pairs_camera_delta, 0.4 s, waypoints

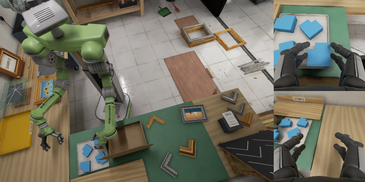R -611 402 992, 40 90 16, -90 42 -13, 86, tips 18 -51 146, 18 51 147, -18 51 147, -18 -51 147. L -315 405 1060, -55 51 66, -26 -85 45, 55, tips 18 38 146, 18 -33 146, -18 -41 147, -18 41 147. Base. Camera 1162, -8 -45 -89

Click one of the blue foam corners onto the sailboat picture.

R: position x=+0 y=-1 z=+1 grip=+1 thumb thumb_x=+0 thumb_y=+0 thumb_z=+1 index index_x=+0 index_y=+0 index_z=+0 middle middle_x=+0 middle_y=+0 middle_z=+0 ring ring_x=+0 ring_y=+0 ring_z=+0 | L: position x=+22 y=-27 z=-60 rotation rx=-0.4 ry=-2.3 rz=-4.8 grip=+11 thumb thumb_x=+0 thumb_y=+4 thumb_z=+0 index index_x=+0 index_y=-7 index_z=+1 middle middle_x=+0 middle_y=+1 middle_z=+0 ring ring_x=+0 ring_y=+0 ring_z=+0 | base forward=+0 left=+0 turn_left=+0.0
